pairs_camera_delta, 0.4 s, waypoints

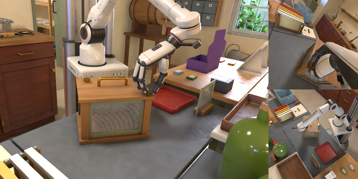R 64 -2 895, -7 91 40, -97 3 -25, 16, tips 25 48 176, 30 84 177, 5 87 177, -18 84 173, -39 86 155. Base. Camera 1282, 8 -92 -38

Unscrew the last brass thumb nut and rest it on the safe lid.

position x=-2 y=-1 z=+4 rotation rx=+3.4 ry=-43.2 rz=-18.0 grip=-15 thumb thumb_x=-3 thumb_y=+15 thumb_z=-5 index index_x=+0 index_y=-4 index_z=-1 middle middle_x=+0 middle_y=-2 middle_z=-1 ring ring_x=+0 ring_y=+0 ring_z=+0 little little_x=+0 little_y=+0 little_z=+0 | base forward=+0 left=+0 turn_left=+0.0
